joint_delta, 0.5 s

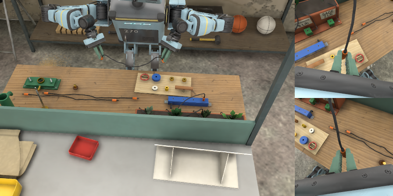R joints 147 61 -93 128 -83 67 29, 466 -182 234, 43 37 -82, 65 -76 0, 12. L joints 141 62 -86 128 -85 70 31, 467 183 239, 45 -37 -81, -64 -77 0, 12. Torso joints 376. Base. Camera 1728 202 1398, -64 -6 -77, -8 100 -1

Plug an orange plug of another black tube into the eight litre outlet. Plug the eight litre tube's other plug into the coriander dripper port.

R500501500500500500500489 L500499500500500500500489 B500570500
